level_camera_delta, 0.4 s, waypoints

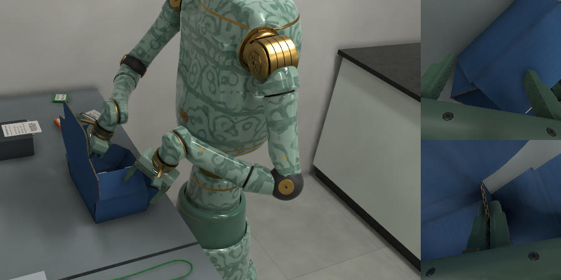R -300 896 1237, -48 86 -16, -34 -1 94, 2. L -94 845 1079, -45 88 16, -83 -48 29, 86. Base. Camera 945, 6 52 85, 99 -12 0

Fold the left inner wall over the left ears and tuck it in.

R499507500501500498498 L513503513500481500510 B500500500
